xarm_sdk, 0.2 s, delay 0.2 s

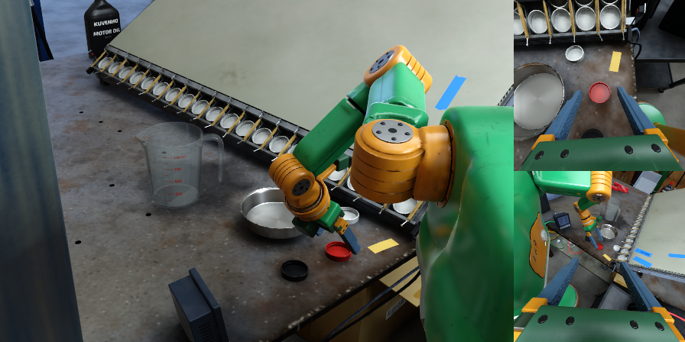R 245 -86 326, 29 75 -60, 96 -27 12, 80. L 363 200 42, 48 -37 -79, -62 -79 -1, 68. Camera -499 283 640, 88 6 -48, 8 -100 2
right.set_servo_cartesian([245.4, -85.9, 325.9, 168.8, -52.4, 83.0])
right.set_gripper_position(850)
left.set_servo_cartesian([362.6, 200.3, 42.2, -179.2, -37.4, -38.5])
left.set_gripper_position(723)

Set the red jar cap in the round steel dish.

right.set_servo_cartesian([245.7, -85.9, 326.2, 168.8, -52.5, 83.1])
left.set_servo_cartesian([369.7, 194.9, 15.1, -179.1, -37.4, -38.5])
